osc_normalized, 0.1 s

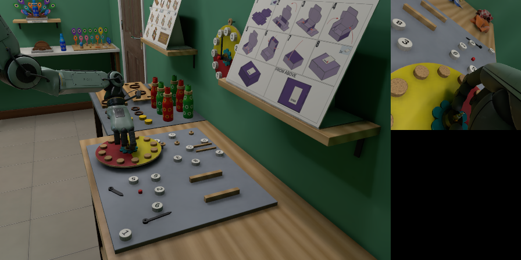R 483 -182 48, 0 0 -100, -63 -78 0, 9, tips 19 36 129, 29 75 131, 8 54 76, -13 51 67. Base. Camera -303 -932 610, 79 45 -42, 51 -86 2

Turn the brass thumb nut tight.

[0.000, 0.000, 0.000, 0.001, 0.004, -0.130, 1.00, 0.000, 0.000, 0.000, 0.000, 0.000, 0.000, 0.000, 0.000, 0.000, 0.000, 0.000, 0.000, 0.000, 0.000, 0.000]
